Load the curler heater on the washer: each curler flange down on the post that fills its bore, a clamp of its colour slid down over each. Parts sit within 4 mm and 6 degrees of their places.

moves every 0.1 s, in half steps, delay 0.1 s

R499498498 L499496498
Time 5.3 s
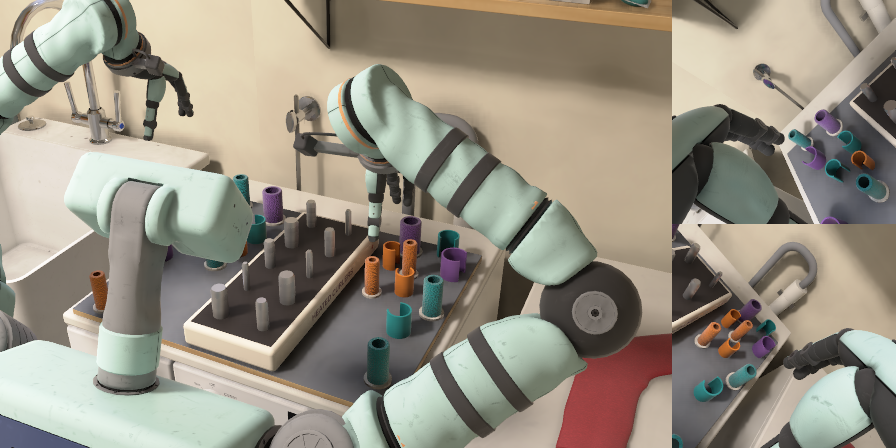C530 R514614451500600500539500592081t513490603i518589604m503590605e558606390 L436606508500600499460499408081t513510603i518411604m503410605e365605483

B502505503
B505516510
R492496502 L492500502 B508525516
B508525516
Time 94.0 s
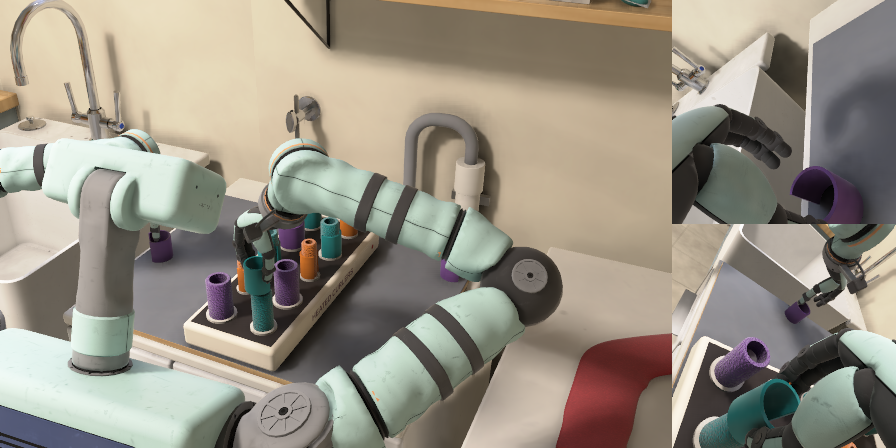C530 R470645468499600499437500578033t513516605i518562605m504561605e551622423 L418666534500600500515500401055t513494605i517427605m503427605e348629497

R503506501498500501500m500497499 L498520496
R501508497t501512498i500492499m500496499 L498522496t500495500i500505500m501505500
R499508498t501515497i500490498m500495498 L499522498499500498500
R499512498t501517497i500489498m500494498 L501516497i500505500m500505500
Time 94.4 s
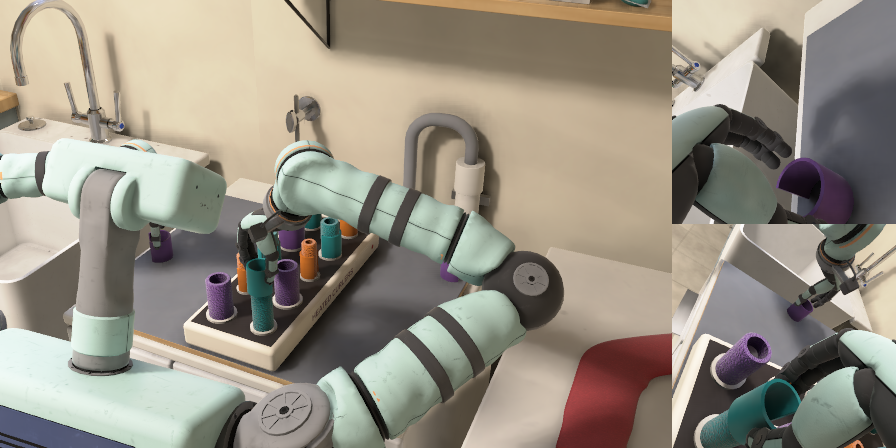C530 R471647469498600497437501577032t513517604i518562605m503561605e551624423 L418670534500600500515500401053t513493605i517428605m503428605e348630497

R499518498t501515497i499490498 L499508498t500496500i500505500m500505500
R501526497t501514497i499491498m500495499 L499502498t500496500
R500538496t501512498i499492499m501496499 Lm500501500
R498546496t501511498i499493499 Lt501482497i500511498m500505499
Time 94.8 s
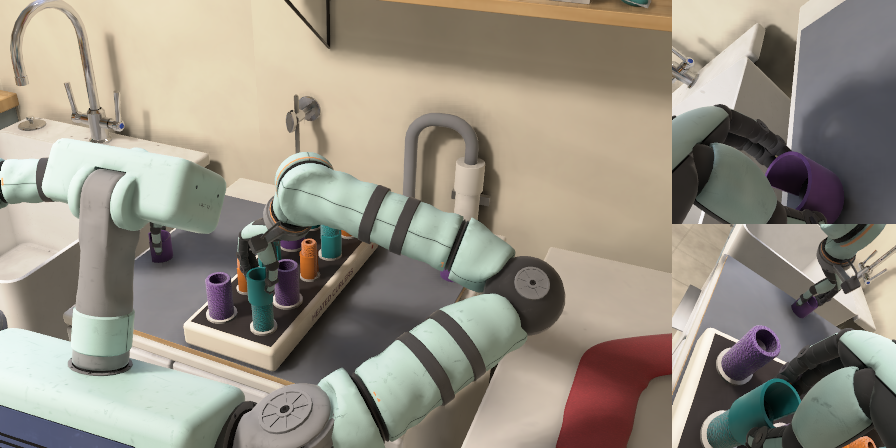C530 R471651469498600497437501577031t513517604i518562605m503561605e552626423 L418673534500600500515500401042t513489605i517434605m504434605e347632497

R499544498t501510498m501497499 Lt502467490i500521495m500510497
R499534498t500509499i500494499 L501490497t503466489i499523494m500511497
R499522498t500508499 L502476495500504500500t502473493i499518496m500509498
R499510498t500504500i500497500m500499500 L507452491500508500500t502480496i499514498m500506499
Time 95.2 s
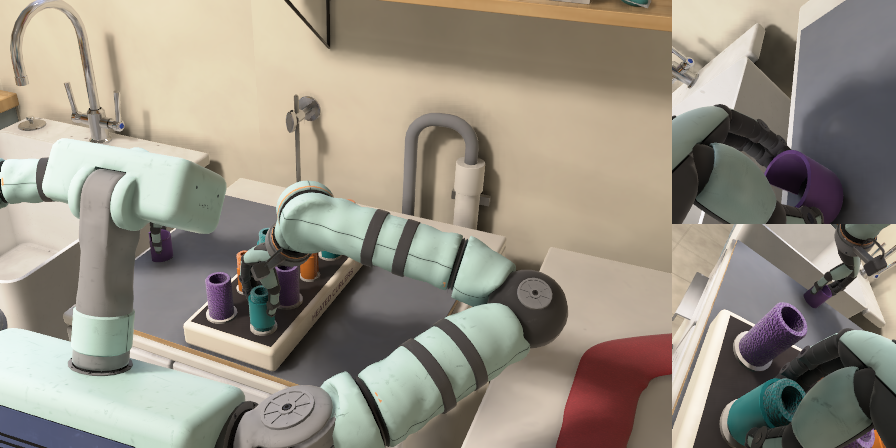C530 R471661469498600497437501577032t513517605i517562605m504561605e553631424 L418673534500600500515500401038t513485604i518435605m503435605e347632497

R499498498t500501500i499500500m499500500 L515428485500512500500t501487497i500510498m501504499
R501494497t500500499i499501500m500501500 L529418475501514502500t501491498i500507499m501502499
R501492497t500499500i500502500m500502500 L543422463500514500500t500494499i500505499m500501499
R501484497t500501500i500500499m501500500 L556432453500516500500t501496500i500503500m500501500
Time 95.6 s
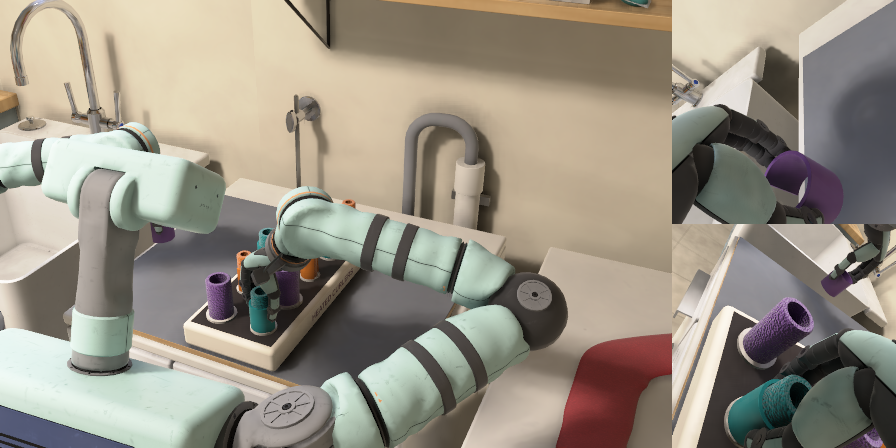C530 R471662469498600497437501577035t513515605i517563606m503562605e554632424 L422660531500600500507500400039t513487604i518435605m504435605e350626497

R499472498t501500500i500501500m500501500 L565444447500516500500t501494500i500505500m500502500
R505454502500504500500t500494500i500506500m500506500 L569454441500516500500t501488499i500508499m500503500
R516438508502508499500t500489500i500511500m500511500 L572464440500516500500t501485497i500511498m500505499e566476507
R537442521502516499500t499491500i500508500m500509500 L574472439500516500500i499510498m500504499e570480506
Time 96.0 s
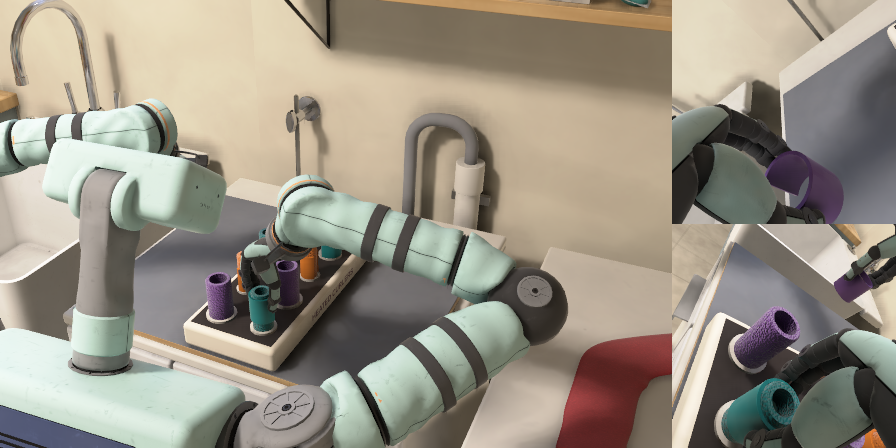C530 R471657469498600497438501578039t513514605i517565606m504564605e553629423 L436648520500600500495500400040t513487605i518434605m503435605e360617497

R564468539500524500500 L575478436499516498500t501485497i499511498m500506499e570480501
R581488549500530500500t500499500 L575484436499516498500t501486498e571482499
R587496553501532497500 L576488438502516499500t501487498i500510499e574484495
R587498553501532497500 L575490436502516499500m501505499e575488493
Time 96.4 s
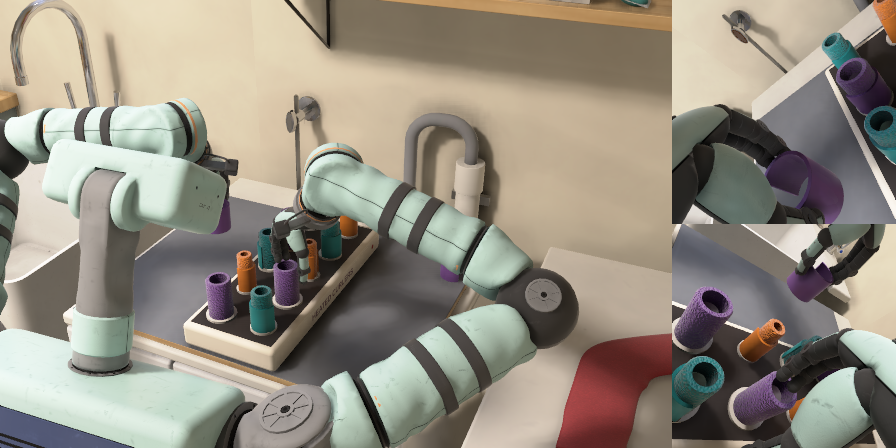C530 R484649477497600497451501587055t513505605i517573606m504573605e555627418 L452643506500600500483499401039t513487604i517435605m503435605e376612497

R584500552501532497500 L575494436499516498500t500488498i500509499m501504499e575496493
R585500553503532497500 L574496439499514498500t500489499i500508499e576500490
R585502553503532497500 L572498438499514498500t500490499i499507499m500503500
R584506552501532497500 L558504448499514498500
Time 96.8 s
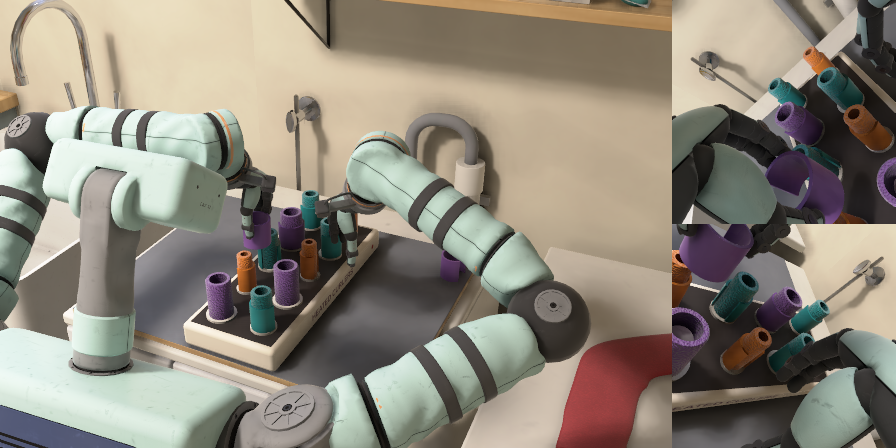C530 R503649489498600498473501596055t513505605i517573606m504573605e557628414 L469642493500600500472500404039t513487604i518435605m504436605e392609494

R582506552501532497500 L538508467499510498500t501490499
R581508555503534497500 L516506482t501491499i500506499
R581510555503534497500 L503502492500502500500
R581516553501532497500 Lt501492499
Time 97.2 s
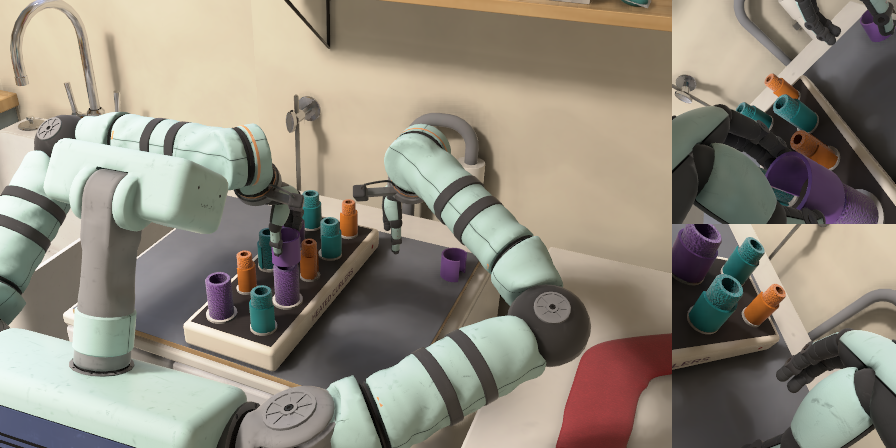C530 R522651501498600499497501600055t513505605i517573606m504573605e557630416 L479644485500600500465500406040t513488605i517435605m503436605e402609491

R582520551501532497500 Lm500502499
R576530548502532495500e491512530 Lt500492499
R569542545502530495500
R551544533503526497500 Lt500489498i500507499m500503499
